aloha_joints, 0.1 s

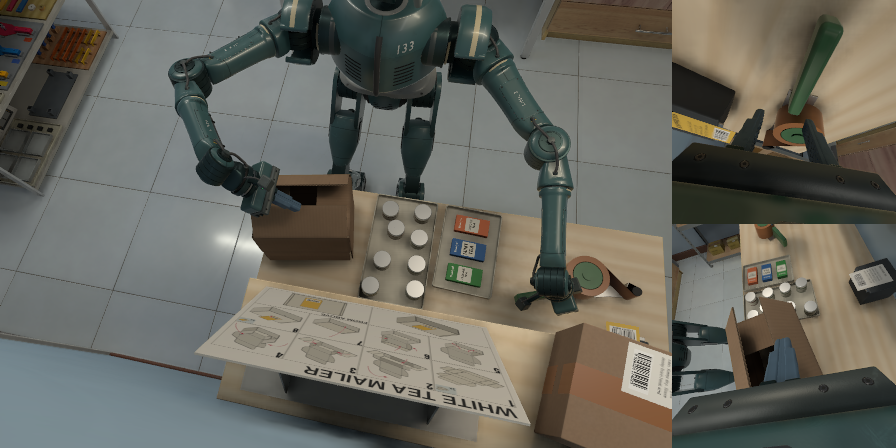R joints 99 44 -85 80 -51 77 -54, 525 -129 294, -2 67 -74, 100 1 -1, 0. L joints 86 40 -100 36 -109 87 -71, 563 548 88, -14 46 -88, -94 -33 -2, 54. Torso joints 348. Base. Camera 894 111 1228, -34 -14 -93, -20 98 -7
[1.495, 0.696, -1.747, 0.633, -1.907, 1.524, -1.242, 0.49, 1.734, 0.768, -1.490, 1.403, -0.889, 1.342, -0.938, 0.00, 0.348, 0.000, 0.000, 0.000]

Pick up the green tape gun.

[1.452, 0.715, -1.782, 0.706, -1.948, 1.512, -1.153, 0.49, 1.734, 0.768, -1.490, 1.403, -0.889, 1.342, -0.938, 0.01, 0.348, 0.000, 0.000, 0.000]
